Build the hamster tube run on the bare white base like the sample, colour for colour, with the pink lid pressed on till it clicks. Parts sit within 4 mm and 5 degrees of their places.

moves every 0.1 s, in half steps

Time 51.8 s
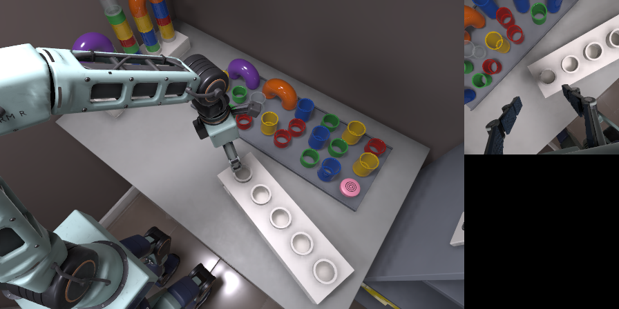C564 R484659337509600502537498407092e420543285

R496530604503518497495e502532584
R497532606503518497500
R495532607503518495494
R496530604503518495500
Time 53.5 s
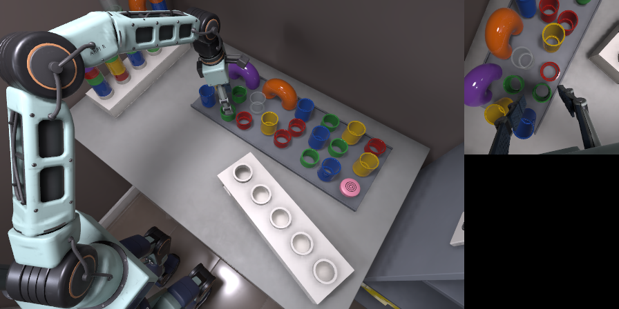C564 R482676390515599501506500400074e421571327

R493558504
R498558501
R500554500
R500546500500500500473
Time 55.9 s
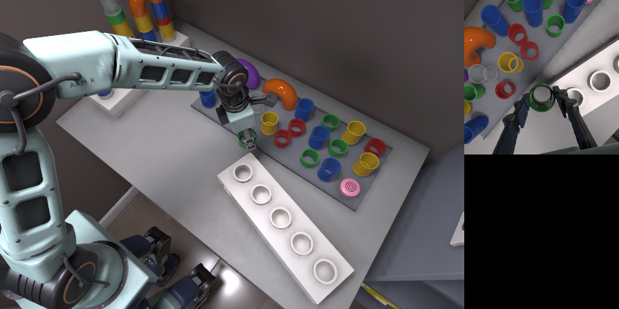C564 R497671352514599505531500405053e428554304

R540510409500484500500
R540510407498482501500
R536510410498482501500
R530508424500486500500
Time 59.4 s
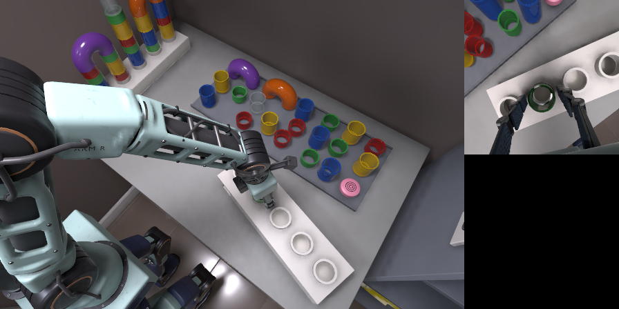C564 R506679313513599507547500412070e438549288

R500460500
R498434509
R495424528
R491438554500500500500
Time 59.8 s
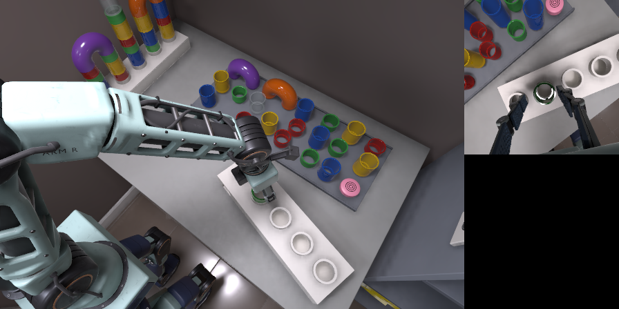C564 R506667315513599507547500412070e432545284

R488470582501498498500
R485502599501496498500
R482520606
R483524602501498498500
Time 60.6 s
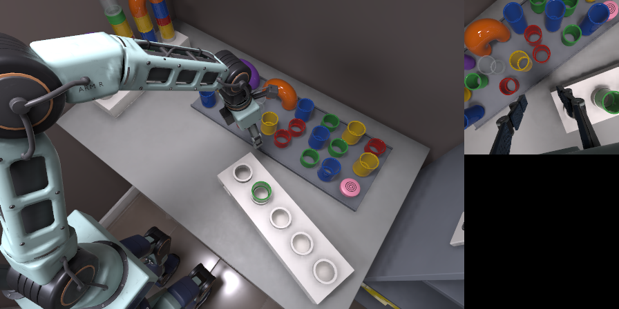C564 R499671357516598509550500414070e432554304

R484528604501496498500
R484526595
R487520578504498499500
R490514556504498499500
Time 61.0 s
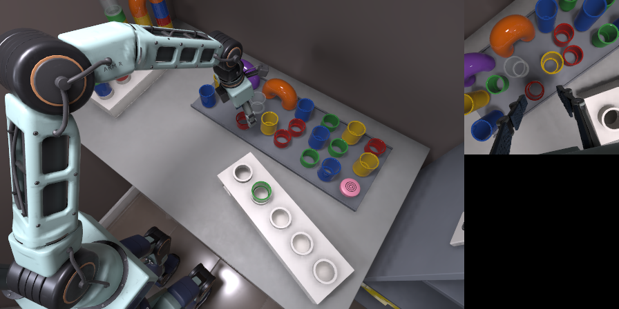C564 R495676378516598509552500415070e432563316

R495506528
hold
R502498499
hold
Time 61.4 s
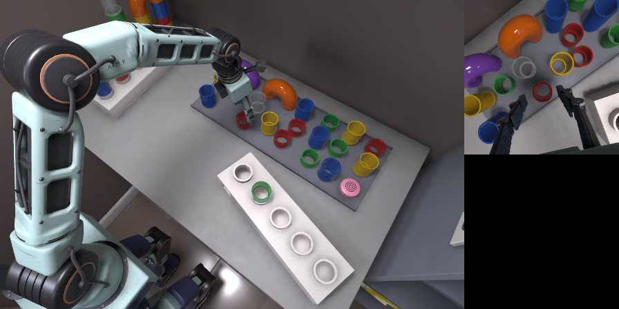C564 R495677381517598510552500415070e432565318

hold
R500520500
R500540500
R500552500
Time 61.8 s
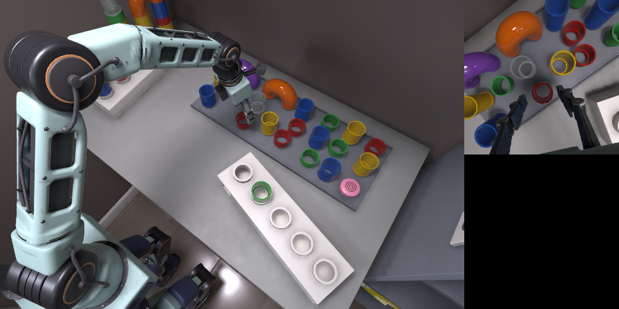C564 R495681381516598511552500415070e433566319

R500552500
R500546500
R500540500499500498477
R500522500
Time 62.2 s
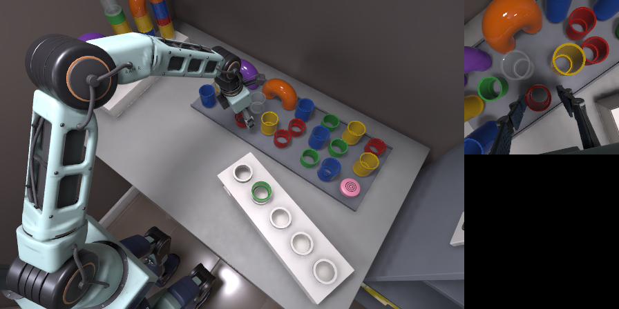C564 R495691382517598510552500415068e435571323

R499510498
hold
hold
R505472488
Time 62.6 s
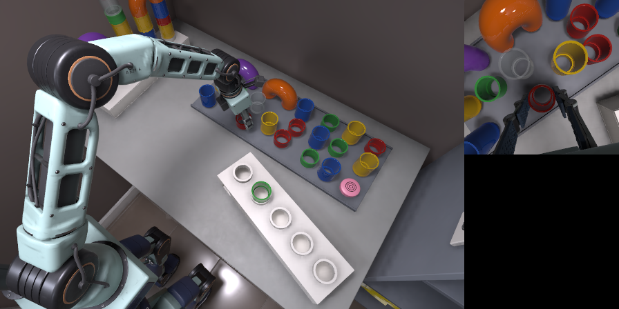C564 R495692382517598510552500415052e435571323

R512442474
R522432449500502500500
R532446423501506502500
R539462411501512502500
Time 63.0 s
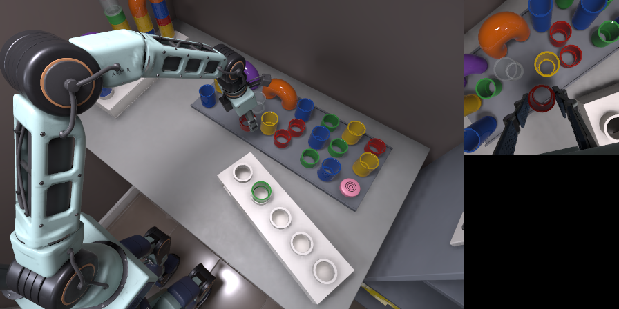C564 R498682373518598510551500414052e435562314

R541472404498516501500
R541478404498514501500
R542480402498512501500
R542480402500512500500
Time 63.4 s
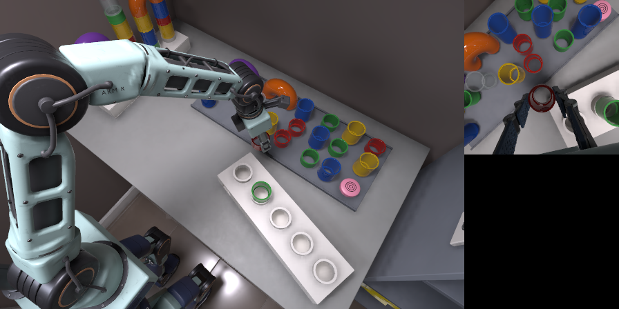C564 R508675350518598509541501409052e437556303

R542480402500512500500
R542480402498512501500
R541480404498512501500e506488469
R541480404498510501500
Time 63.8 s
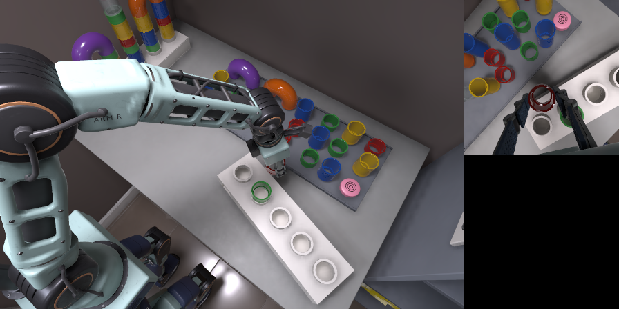C564 R517671329518598507533501406052e439552294

R542480400500510500500
R544480400500512500500
R544482400498514499500
R541488404498514499500
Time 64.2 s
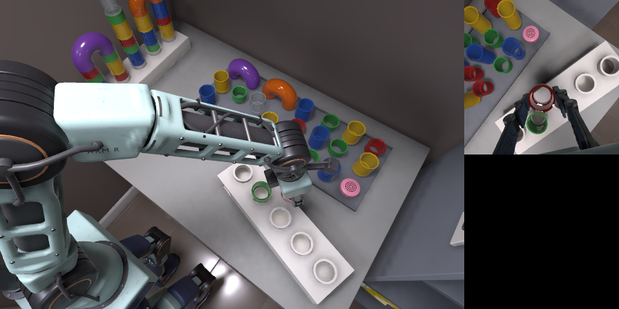C564 R526667309519598506526501403052e442550287

R540496407500514500500
R532516425500512500500
R523534453498508501500
R509528479498504499500
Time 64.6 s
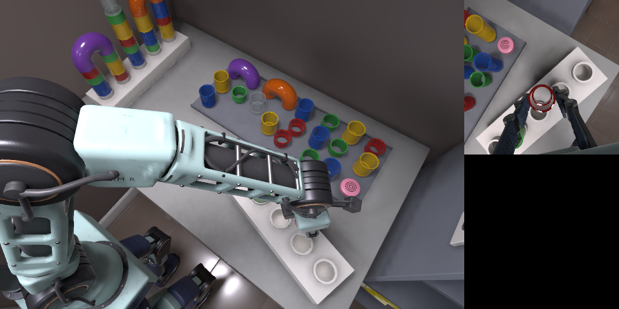C564 R534669291519598504517500401052e448552284

R503508495
hold
hold
hold
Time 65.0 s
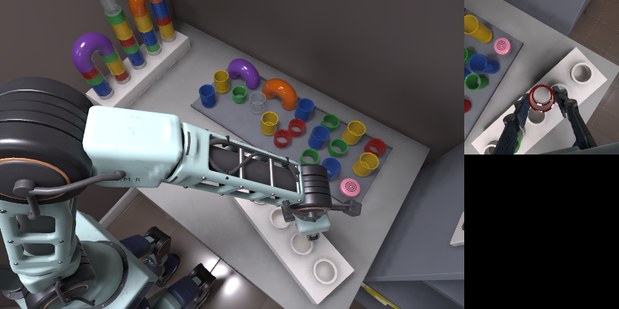C564 R534670290520598503516500401052e448552284

hold
R493506475
R489512451
R490516445
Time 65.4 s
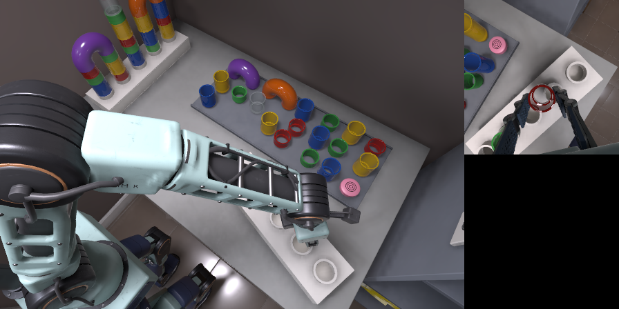C564 R533672285520598503516500401052e448551282

R493518456
R496516478
R498514492
R498514501
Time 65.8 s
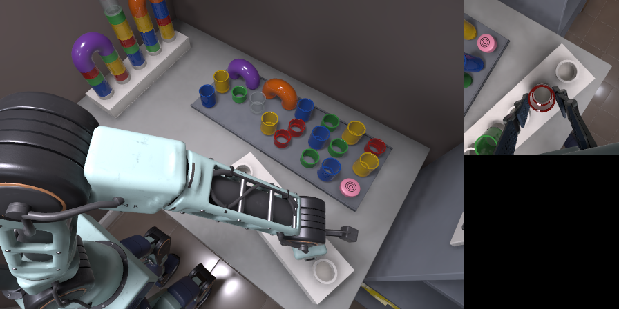C564 R532675279520598503516500401052e450551279

R498516501
R500518500
R500518500
R500510500
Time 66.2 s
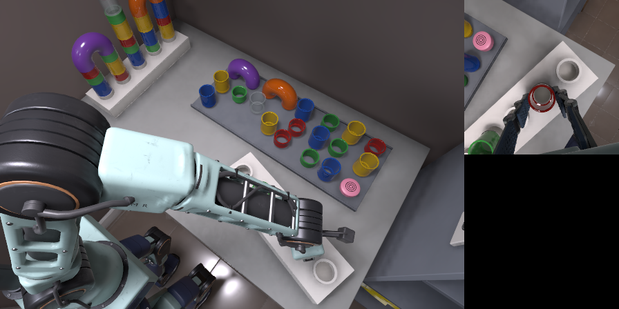C564 R532679279520598503516500401052e452553280

hold
hold
R498504501501500502517
hold
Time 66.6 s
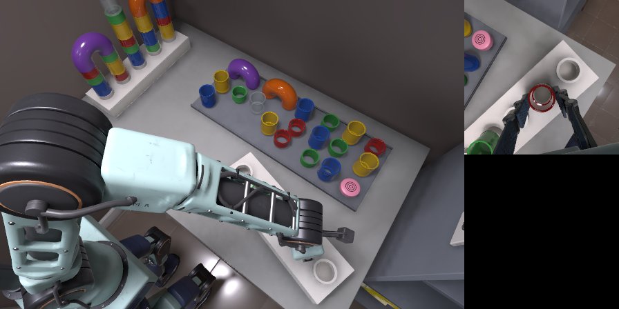C564 R531679279519598503516500401057e452553280

R500502500
hold
hold
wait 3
R500482500
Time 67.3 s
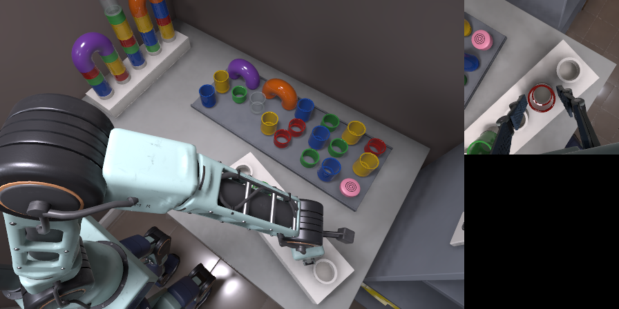C564 R532679279519598503516500401069e452553280

R500452500
R508438516499502498500
R522446546500504500500
R536470573500506500500
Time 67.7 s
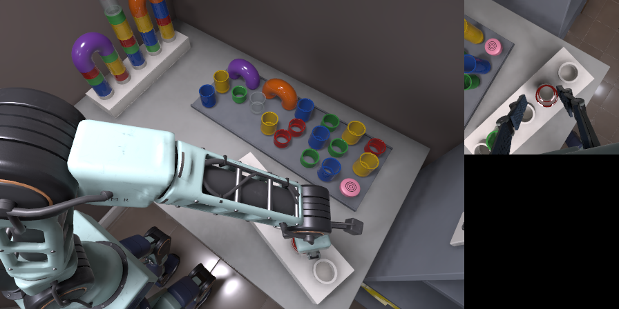C564 R534668283520598503515500401070e447551280

R543498586500510500500
R545514592500512500500
R545520594500510500500
R547520593500510500500
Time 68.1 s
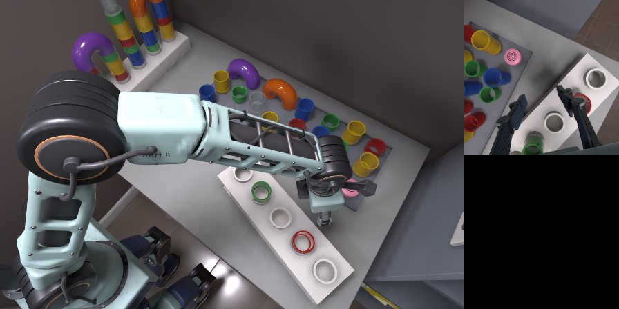C564 R543670303519598501507500400069e454558292

R547520591501510498500
R545522594501510498500
R545522592501508498500e529562554
R541518584502508499500
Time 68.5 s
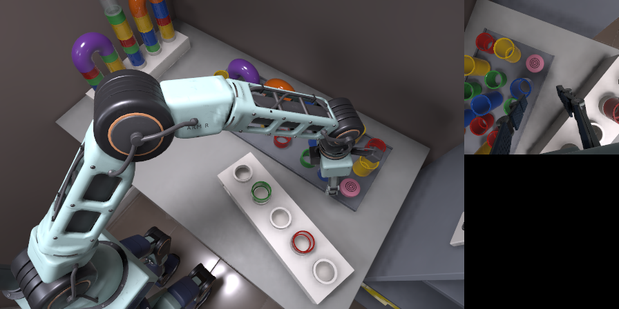C564 R553674323520598500499500400069e461571304

R535514569502506499500
R524510545501504498500
R509506520
hold
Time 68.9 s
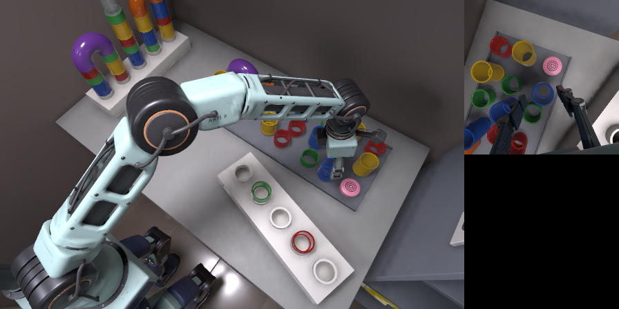C564 R558677334520598499496500400069e465580309

hold
hold
hold
R501522498
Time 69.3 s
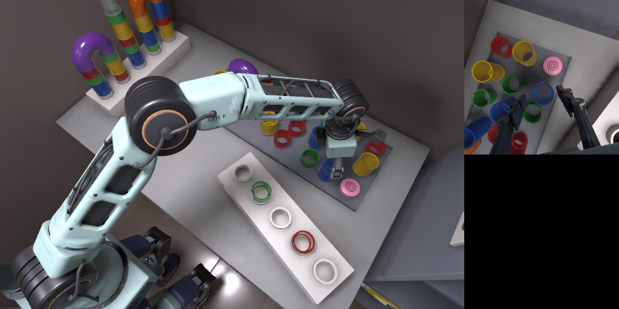C564 R558676334520598499496500400069e465580309

R503544495
R501552496
R500542500500500500477
R499526502
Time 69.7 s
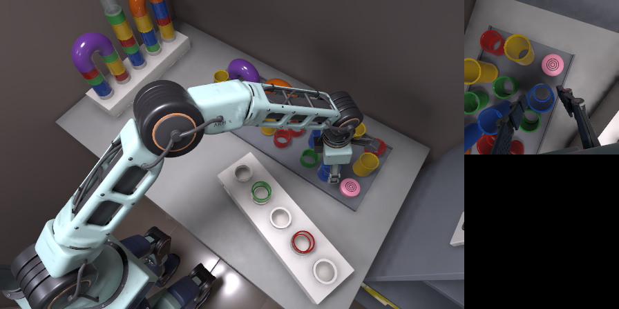C564 R558686333520598499496500400069e467583310

hold
R500502500
hold
hold
R500500500500500500492
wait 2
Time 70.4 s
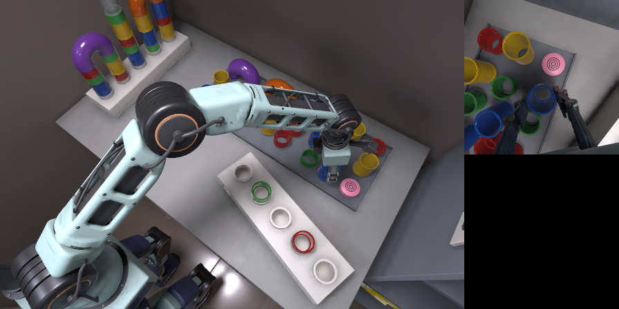C564 R559687333520598499496500400053e467584310

R494474493
R488448485500498500500
R478440473500488500500
R471452462500476500500
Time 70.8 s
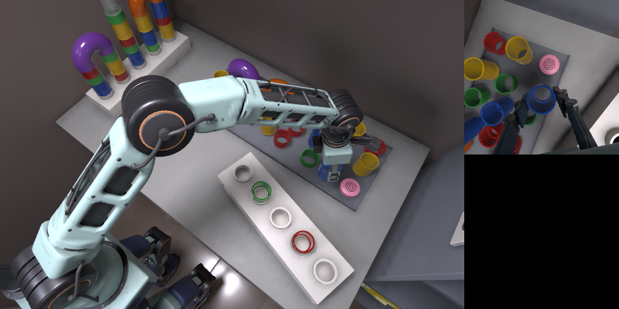C564 R556679330521598500500500400053e464577307

R461460452501470502500
R452462444499468502500
R445468440499470502500
R439478442499476502500
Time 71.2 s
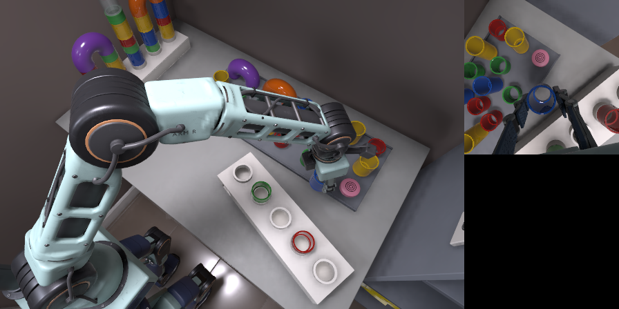C564 R546671318520598505523500403053e456562297

R430484440500486500500
R426490441500492500500
R435494449
R451498461499498502500
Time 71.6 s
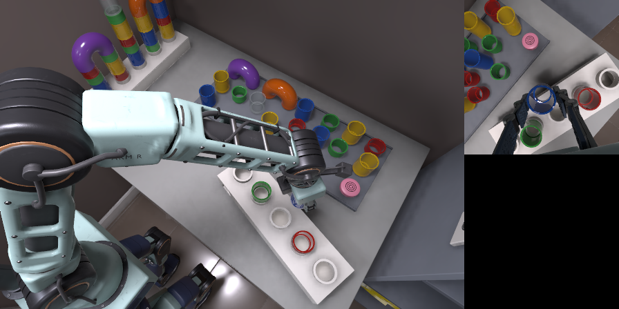C564 R531668306520598507530501405053e446552286

R472500480499498502500
hold
hold
hold
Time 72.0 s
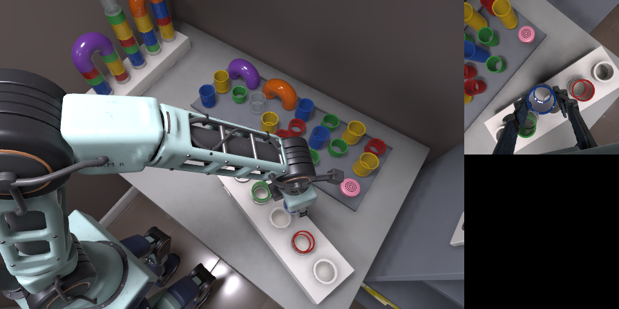C564 R527668303519598507531500405053e444550285

R481500482
R462502467
R459502463
R467504469
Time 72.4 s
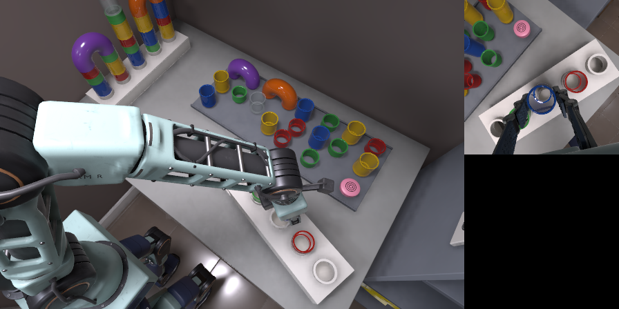C564 R521669298520598507531500405053e439547281

R481508484
R492510494
R500514500
R500516500
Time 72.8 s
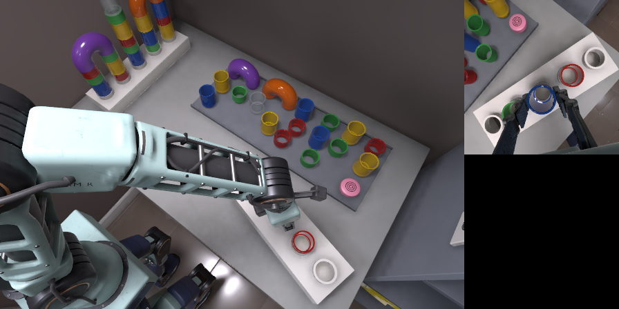C564 R519671296519598507531500405053e439547280

R500516500
R500516500
hold
R500504500
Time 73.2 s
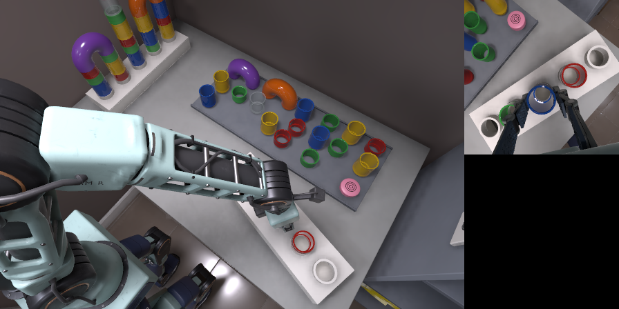C564 R519674296519598507531500405054e441548281

hold
hold
R500502500500500500516
R500504500
hold
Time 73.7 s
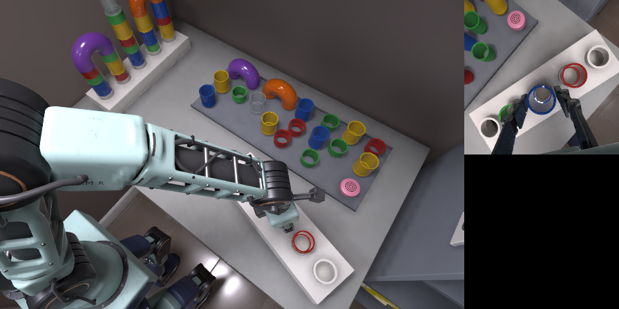C564 R519674296519598507531500405065e441548281

hold
hold
hold
R498482499
R495456497
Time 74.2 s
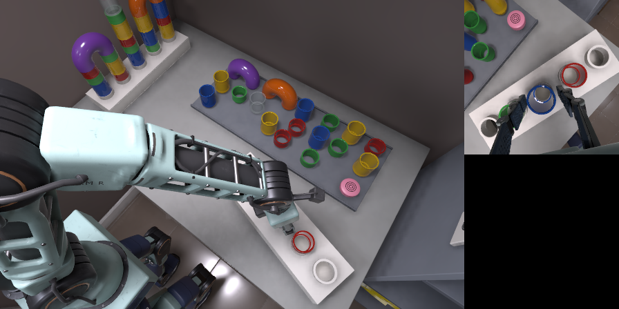C564 R519673296519598507531500405070e440547280

R504438507
R527434524500502500500
R552450542
R568478554499504502500
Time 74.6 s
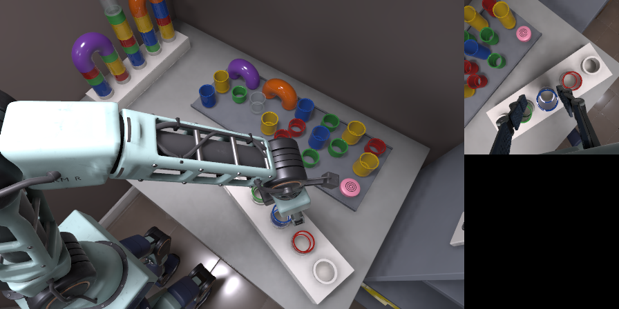C564 R524660300520598507530500405070e437546280

R569502567498504501500e551538559
R564514576500504500500e547542560
R555520585501504498500
R547524585501504498500
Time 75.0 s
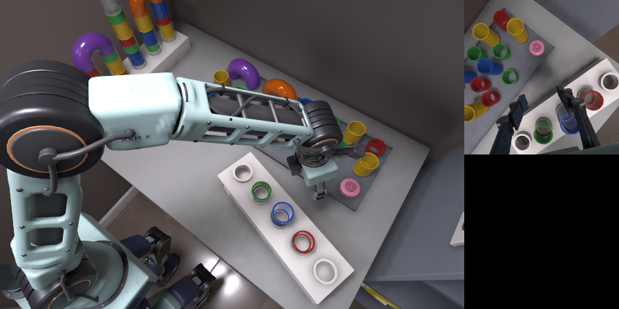C564 R538662316518598505527500404070e448555293

R542526588501504498500
R538526589
R536528590501504498500
R532530589502506499500
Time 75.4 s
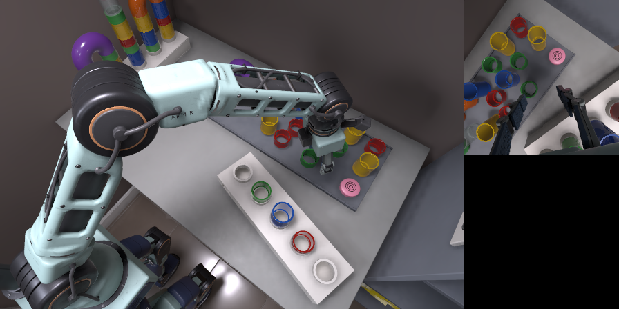C564 R547668336519598505524500403070e457567304

R530532591
R530532591499504498500
R526528584
R522524569501502498500
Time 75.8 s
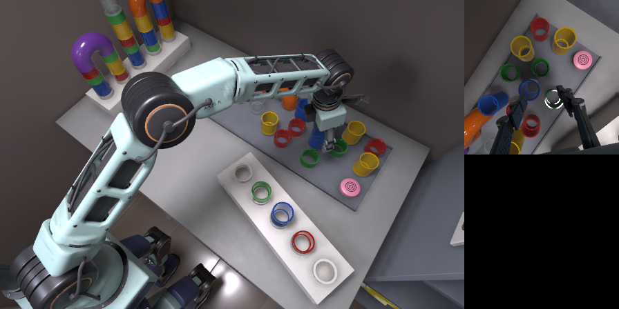C564 R553674355519598503521499402070e464584314

R516516545
R507506519
R501500504502500499500
hold
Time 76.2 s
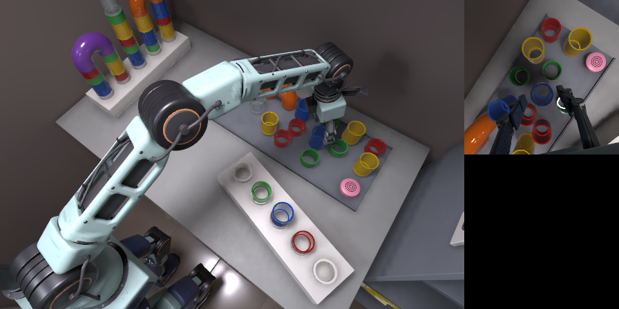C564 R554676361519598504521500402070e466590316

hold
R500520500
R500542500
R500552500
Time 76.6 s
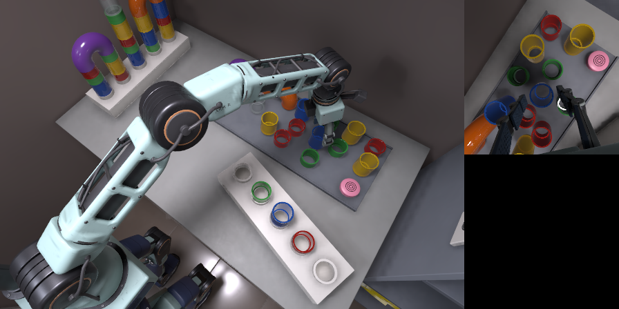C564 R554681361519598504521500402070e467591316

R500542500500500500477
R500524500
R500508500
R500502500
